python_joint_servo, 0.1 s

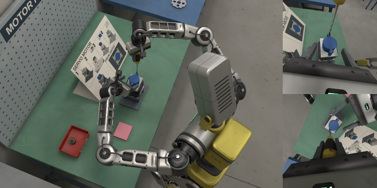R joints 124 12 -111 59 -55 96 66, 516 -78 329, 0 0 -100, 39 92 0, 33. L joints 78 35 -75 88 -65 54 -45, 504 -5 201, 5 -82 -57, -100 -6 1, 80. Torso joints 381. Base. Camera -2 580 1442, 29 -40 -87, -77 -64 4
right.servo_j([2.163, 0.202, -1.940, 1.037, -0.955, 1.681, 1.158])
right.gripper.move(0.033)
left.servo_j([1.354, 0.605, -1.304, 1.537, -1.130, 0.944, -0.777])
left.gripper.move(0.080)
torso.move(0.381)
base.move(0.000, 0.000, 0.000)

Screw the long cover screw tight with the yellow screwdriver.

right.servo_j([2.188, 0.185, -2.008, 1.036, -0.902, 1.644, 1.678])
right.gripper.move(0.023)
left.servo_j([1.354, 0.604, -1.304, 1.534, -1.129, 0.945, -0.778])
